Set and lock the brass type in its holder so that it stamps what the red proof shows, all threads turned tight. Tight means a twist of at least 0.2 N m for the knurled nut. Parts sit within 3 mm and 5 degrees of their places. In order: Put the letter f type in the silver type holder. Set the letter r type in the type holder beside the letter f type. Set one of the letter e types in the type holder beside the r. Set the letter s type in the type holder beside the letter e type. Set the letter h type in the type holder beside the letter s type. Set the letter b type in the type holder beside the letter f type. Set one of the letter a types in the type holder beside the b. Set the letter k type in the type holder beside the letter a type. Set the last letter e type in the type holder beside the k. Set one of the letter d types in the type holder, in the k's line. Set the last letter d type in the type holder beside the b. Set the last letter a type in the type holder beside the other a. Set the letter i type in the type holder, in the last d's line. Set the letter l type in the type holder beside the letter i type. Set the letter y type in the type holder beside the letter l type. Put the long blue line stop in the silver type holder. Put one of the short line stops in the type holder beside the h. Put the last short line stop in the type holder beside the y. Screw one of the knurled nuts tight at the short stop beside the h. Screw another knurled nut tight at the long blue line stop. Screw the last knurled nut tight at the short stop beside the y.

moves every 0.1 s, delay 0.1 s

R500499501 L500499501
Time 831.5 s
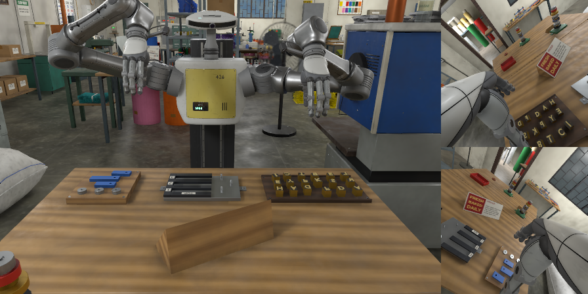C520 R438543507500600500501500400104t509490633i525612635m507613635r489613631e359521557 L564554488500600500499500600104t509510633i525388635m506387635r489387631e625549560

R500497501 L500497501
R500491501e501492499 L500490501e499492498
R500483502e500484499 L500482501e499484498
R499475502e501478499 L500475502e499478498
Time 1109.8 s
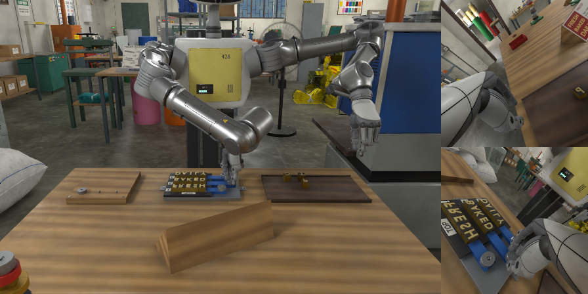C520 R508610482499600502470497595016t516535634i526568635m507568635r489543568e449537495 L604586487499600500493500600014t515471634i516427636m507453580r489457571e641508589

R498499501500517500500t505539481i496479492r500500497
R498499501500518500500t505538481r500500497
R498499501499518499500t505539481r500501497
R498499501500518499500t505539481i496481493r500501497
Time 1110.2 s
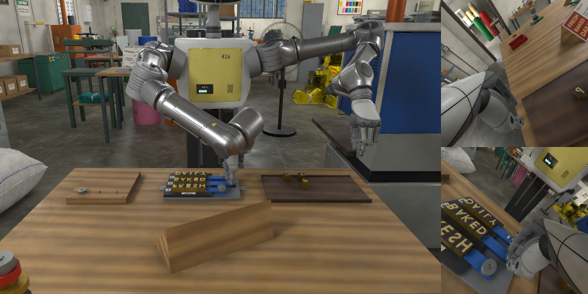C520 R508610482499600502494498600016t516535634i527566635m508568635r489544564e442538494 L604586487499600500493500600014t515471634i516427636m507453580r489457571e641508589

R499499501500518500500t505539481r500501497
R499499501500519500500t505539480m498479490
R499499502500519499500t505539481i495483493r500501498
R501499501500517499500t505539481m497477489
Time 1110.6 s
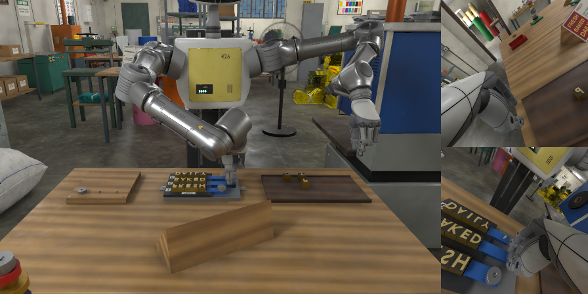C520 R507610482500600502523498597015t516536634i527564635m509570636r489545561e434539494 L603586487500600500493500600014t515471634i516427636m507453580r489457571e641508589

R501499501500511499500t505539481i496486494r499502499
Rt505538481
Rt505539481
Rt505539481
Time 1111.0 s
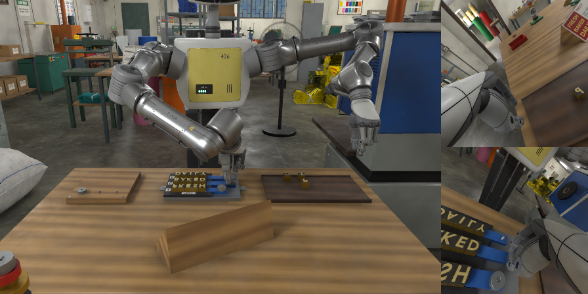C520 R507610482500600502529498596015t516536634i526563634m508570636r488547560e431540494 L603586487500600500493500600014t515471634i516427636m507453580r489457571e641508589

Rt505538481
R503499501500504500500t505538481
R503499501500508500500t505538481
R502499501499512499500t505539481
R502499501499514499500t505539481
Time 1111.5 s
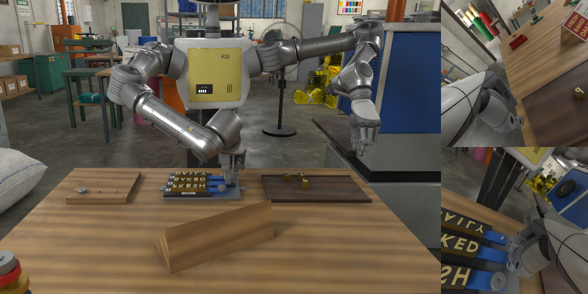C520 R507610482500600502538498593015t516536634i527563634m507570636r488547560e429540494 L603586487500600500493500600014t515471634i516427636m507453580r489457571e641508589

R502499501500510500500t505539481i496487495m498476488
Rt505538481
Rt505538481i497489496
Rt505538481
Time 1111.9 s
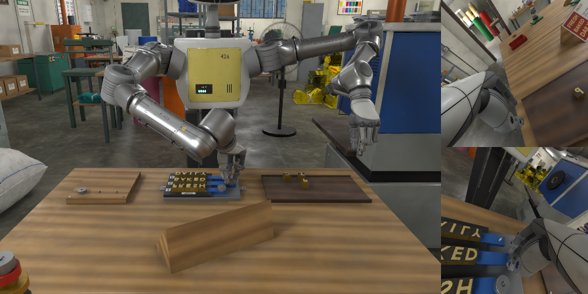C520 R506610482500600503546498589013t516537634i526562634m507570636r488547560e426540494 L603586487500600500493500600014t515471634i516427636m507453580r489457571e641508589

Rt504529488i498492497m499481492
Rt501510497i499497499m500493498
Rt500499500i500501500m500499500
R504499500m500501500
Ri499501500
